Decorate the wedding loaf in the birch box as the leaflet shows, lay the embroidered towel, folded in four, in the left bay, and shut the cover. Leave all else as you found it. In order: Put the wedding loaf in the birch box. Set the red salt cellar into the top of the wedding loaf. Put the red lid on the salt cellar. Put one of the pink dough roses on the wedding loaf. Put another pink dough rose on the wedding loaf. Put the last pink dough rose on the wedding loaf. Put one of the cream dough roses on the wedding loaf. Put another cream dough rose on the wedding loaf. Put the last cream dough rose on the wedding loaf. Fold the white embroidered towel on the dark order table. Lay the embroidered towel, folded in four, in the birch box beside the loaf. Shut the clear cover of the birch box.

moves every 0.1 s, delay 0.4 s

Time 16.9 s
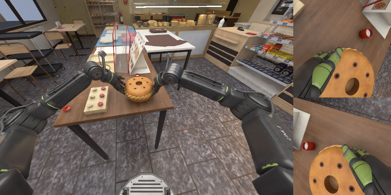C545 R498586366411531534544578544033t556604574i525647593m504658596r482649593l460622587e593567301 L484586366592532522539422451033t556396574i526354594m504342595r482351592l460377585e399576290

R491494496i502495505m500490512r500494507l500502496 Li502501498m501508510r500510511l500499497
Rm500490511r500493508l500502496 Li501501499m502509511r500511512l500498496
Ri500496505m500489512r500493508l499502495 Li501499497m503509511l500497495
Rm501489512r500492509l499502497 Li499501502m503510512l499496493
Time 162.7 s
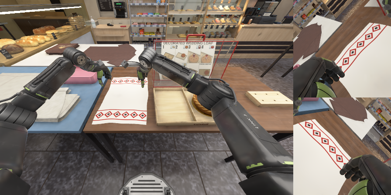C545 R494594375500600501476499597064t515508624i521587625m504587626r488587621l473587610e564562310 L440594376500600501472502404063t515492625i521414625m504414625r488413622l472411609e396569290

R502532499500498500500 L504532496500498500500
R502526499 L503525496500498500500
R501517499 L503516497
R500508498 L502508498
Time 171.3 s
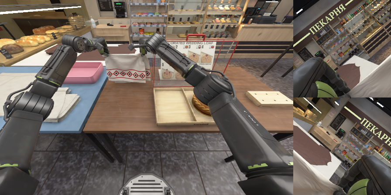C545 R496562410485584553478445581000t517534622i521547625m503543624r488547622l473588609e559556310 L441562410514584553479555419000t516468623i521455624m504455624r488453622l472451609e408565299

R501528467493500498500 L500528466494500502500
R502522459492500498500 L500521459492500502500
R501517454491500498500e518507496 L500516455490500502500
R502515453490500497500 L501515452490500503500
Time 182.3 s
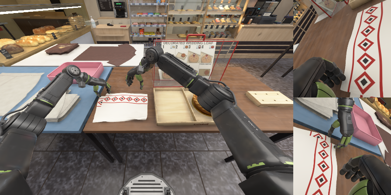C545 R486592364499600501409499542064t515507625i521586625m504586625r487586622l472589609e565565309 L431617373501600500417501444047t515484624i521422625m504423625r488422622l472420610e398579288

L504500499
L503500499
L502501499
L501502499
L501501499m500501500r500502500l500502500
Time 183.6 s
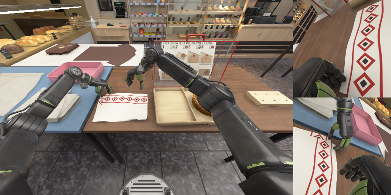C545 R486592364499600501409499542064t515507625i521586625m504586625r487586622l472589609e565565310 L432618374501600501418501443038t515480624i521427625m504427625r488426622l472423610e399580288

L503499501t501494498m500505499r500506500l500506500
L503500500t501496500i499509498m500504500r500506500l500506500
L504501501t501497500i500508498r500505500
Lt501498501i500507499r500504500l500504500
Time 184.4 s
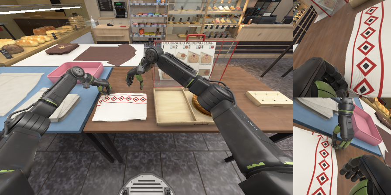C545 R486592364499600501409499542064t515507625i521586625m504586625r487586622l472589609e565565310 L434619375501600501418501443000t516450617i520443623m504442622r488439622l472437610e401580290

Lt500509502i500491502m500496501
Lt499508502i500492502
Lt499508502m500499500
Lt499508502
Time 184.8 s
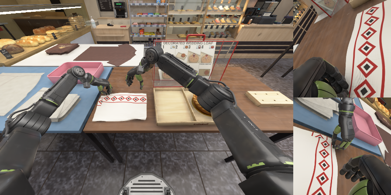C545 R486592364499600501409499542064t515507625i521586625m504586625r487586622l472589609e565565310 L435618376501600501418501443004t515461622i521442624m504441624r488439622l472437610e401580290

Lt499508501
Lt499508501
L500497499
L500488499t498507501i501497500
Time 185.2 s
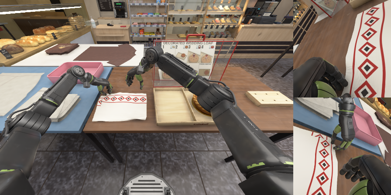C545 R486592364499600501409499542064t515507625i521586625m504586625r487586622l472589609e565565310 L435618376501600501418501443015t516466624i521436626m504437625r488437622l472435610e401580290

L501478496500501500500t499515500i500490499m500491500r500491500l501491500
L504472490500503499500t500520499i500482499m500483500r500480500l500481500
L507472481500506499500i500482499m500478500r500482500l500481500
L511476467500510500500r500488500l501488500
L514479456499514500500r500493499
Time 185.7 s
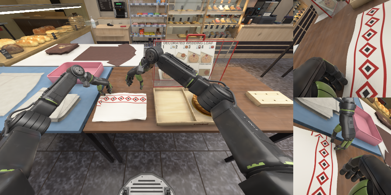C545 R486592364499600501409499542064t515507625i521586625m504586625r487586622l472589609e565565310 L434617375500600501418501443022t515472625i521433627m504437625r488437622l472435610e401579290

L516480450499516500500l500496499
L518480449500517500500
L520481449499516500500e485496484
R496499499 L524482450499514499500r500499500
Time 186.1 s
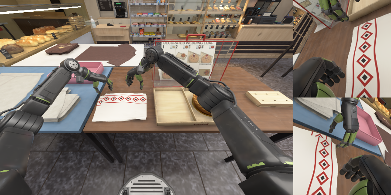C545 R486592364499600501409499542064t515507625i521586625m504586625r487586622l472589609e565565309 L437606367501600501413502450062t514492624i521415625m504416625r488418622l472415610e396577287

R483500499 L531485454499510499500
R470501499 L536488460499506499500
R460501499 L535492469
R460501499e463488499 L531494476
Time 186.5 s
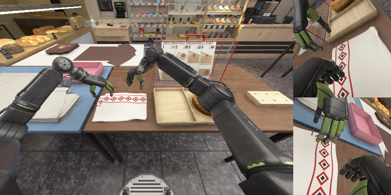C545 R486592364499600501409499542064t515507625i521586625m504586625r487586622l472589609e565565310 L444598346501600501404501472065t515493624i522414625m504414625r488414621l472411609e389576279

R468501498e472485498 L524496482
R481499499e482488498 L517497488
R492498499 L509498494
hold
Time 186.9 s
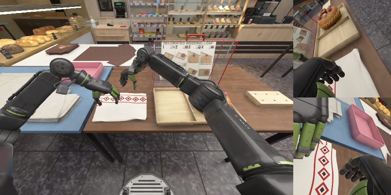C545 R477592364499600500409499542064t515507625i521586625m504586625r487586622l472589609e554564310 L455593331501600501402501482065t515493624i522414625m504414625r488413621l472411609e387576277

hold
hold
hold
hold
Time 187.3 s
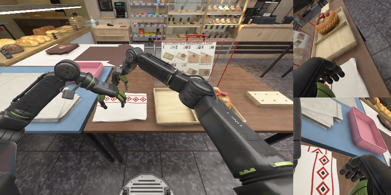C545 R464593364499600500409499542064t515507625i521586625m504586625r487586622l472589609e546559310 L464592324501600500402501482065t515493624i522414625m504414625r488413621l472411609e389577279

L501499500
hold
hold
hold
R501503499 L501503500
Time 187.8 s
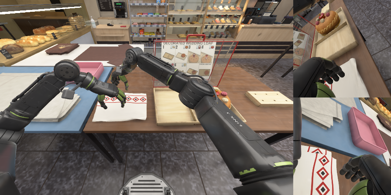C545 R464593364499600501409499542064t515507625i521586625m504586625r487586622l472589609e546559309 L464592324502600500402502482065t515493624i522414625m504414625r488413621l472411609e388577278

R500514500 L502514501
R500526501 L502526503
R500534502500499500500 L503535504500500501500
R500537503 L504538505
R500537502 L504538505
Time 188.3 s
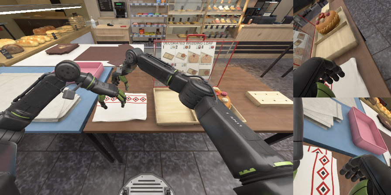C545 R464594364499600501409499542064t515507625i521586625m504586625r487586622l472589609e546559309 L464593325502600500402502482065t515493624i522414625m504414625r488413621l472411609e388577279

R500533502 L503534504
R500525501501499500500 L503526503500499500500
R500517500 L502518502
R501509499 L501509500
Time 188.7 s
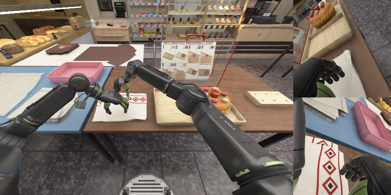C545 R464610366499600500409499541064t515507625i521586625m504586625r487586622l472589609e544567308 L465609327501600500402501482065t515493624i522414625m504414625r488413621l472411609e389583276

Rt500502500 L500506499t500498501
R502506500t501502500 L500505500
R502505500m501501500 L500504500t501498501i499500500
Rt501502500
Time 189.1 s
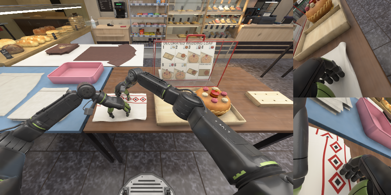C544 R463618367499600501408498540065t515506624i521586625m504585625r487586622l472589609e542572308 L466619329501600500402501481065t515494624i521414625m504414625r488413621l472411609e390588275

Rt501503500m501501501 Lt501497500
Ri500500501
Rm500501501
hold
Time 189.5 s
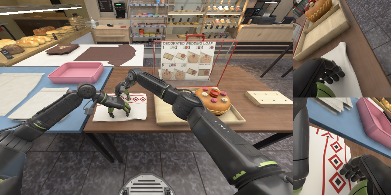C544 R463618367499600501408499540065t515506624i521586625m504586625r487586622l472589609e541572308 L466618330501600500402501481065t515494624i521414625m504414625r488413621l472411609e390588276

Rt500507501i500497500m500495501r500495500l500494500 L500504499500500500500t500493500i500506500m500505500r500505500l500506500
Rm500495500 Lt500494500
Rt500506500m500495500l500495500 Lr500505500l500506500
Rt500504500i500496500m500495500r500495500l500495500 Lt500494500i500505500m500505500r500505500l500505500
R502505500m500495500r500495500l500495500 Li500505500m500505500r500505500l500506500
Rt500505500i500496500m500495500r500495499l500495500 Lt500494500i500505500r500505500l500506500
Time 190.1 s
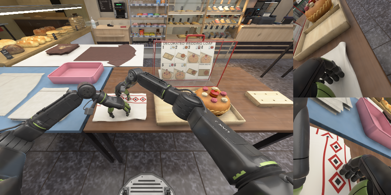C544 R463618367499600502408498540065t515506624i521586626m504586625r487586622l473588609e541572308 L466618330501600501402501481065t515494624i521414625m504414625r488413621l472411609e390588276

Ri500496500m500495500r500494499l500495500 Lt500494500i500505500m500505500r500505500l500506500
Ri500495500m500495500r500494500l500495500 Lt500494500i500505500m500505500r500505500l500506500
Rt500506500i500495500m500495500l500495500 Lt500494500r500505500l500506500
Ri500495500m500495500r500495500l500495500 Lt500499500i500505500m500505500r500505500l500506500
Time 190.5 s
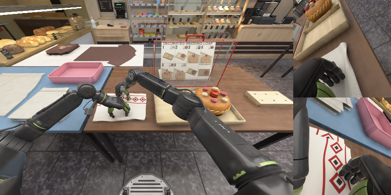C544 R463618367499600501408498540060t515508624i521583626m504582625r487580622l473580609e541572308 L466618330500600501402501481058t515492624i521419625m504419625r488420621l472419609e390588276

Rt500506500i500494500m500495500r500495500l500495500 Lm500505500r500505500l500505500
Rt500506500i500494500m500495500r500495500l500495500 Li500505500m500505500r500504500l500505500
Rt500507500i500494500m500495500r500495500l500495500 Li500505500m500505500r500504500l500505500
Rt500507500i500494500m500495500r500495500l500495500 Lm500505500r500504500l501505500
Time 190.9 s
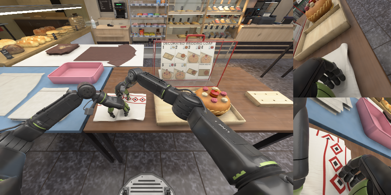C544 R463618367499600501408498540055t515509624i521579626m504577625r487573622l472574609e541572308 L466618330501600501402501481051t515490624i521423625m504424625r488426621l472427609e390588276

Rt500507500i500493500m500495500r500495500l500495500 Li501505500m500505500r500504500l501505500
Rt500507500i500493500m500495500r500495500l500495500 Li501505500m500505500r500504500l500505500
Rt499508500i500493500m500495500r500495500l500495500 Li500505500m500505500r500504500l500505500
Rt499508500i500492500m500495500r500495500l500495500 Li500505500m500505500r500504500l500505500
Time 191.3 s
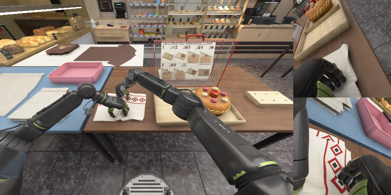C544 R463618367499600501408498540047t515511624i521573626m504571625r487566622l472567609e541572308 L466618330501600501402501481047t515491624i520427625m504430625r488432621l472435609e390588276

Rt499508500i500492500m500495500r500495500l500495500 Li500505500m500506500r500504500l500505500
Rt499509500i500492499m500495500r500495500l500495500 Li500505500m501506500r500504500l500505500
Rt498509500i500491499m500494500r500495500l501495500 Li500505500m501506500r500505500l500505500
Rt498505499i500492499m500494500r500494500l501495500 Li500505500m500506500r500505500l500505500
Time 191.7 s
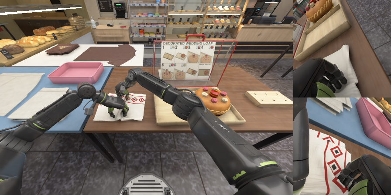C544 R462618367498600501409498540037t516514625i521567626m504566625r487560622l472561609e541572308 L466618330501600501402501481042t515490624i521432625m504434625r488437621l472441609e390588276

Ri500493500m500495500r500494500l500495500 Li500506500m500506500r500505500l500504500
Ri500494500m500495500r500495500l500496500 Li501506500m500506500r500505500
Ri500493499m500495500 Li501506500m500506500r500505500
Ri500493498m500495500 Li500506500m500506500r500505500
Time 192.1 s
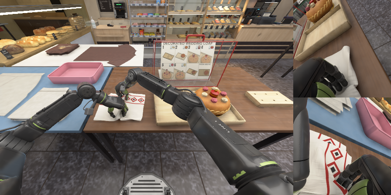C544 R463618367499600501409498540026t517518625i521559626m504559626r487554622l472555609e541572308 L466618330501600501402502481037t515490624i521437626m504439626r488442621l472447609e390588276

Rm500495500 Li500506499m500506499r500505500
Rt498508500i500498499m500500499 Li500506499m500501499
Rt500521496i499492497m500498498 Li500505499
Rt501534490i498486494m500495497 Li500504499
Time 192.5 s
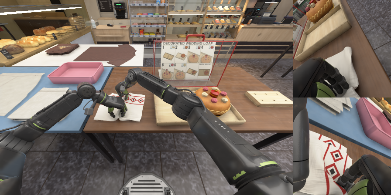C544 R462618367498600501408498540017t517520624i521552626m504553625r487548622l472550609e541572308 L466618330502600501402502481030t515490624i521444626m504445626r488448622l472451609e390588276

Rt502539485i497482491m501491496 Lt501481499i500504498m501503499
Rm501492497 Lt502467494i499510495m501507497
Rt502534486m500492497 Lt504456488i498515492m501511495
Lt504464488i498515493m501511496
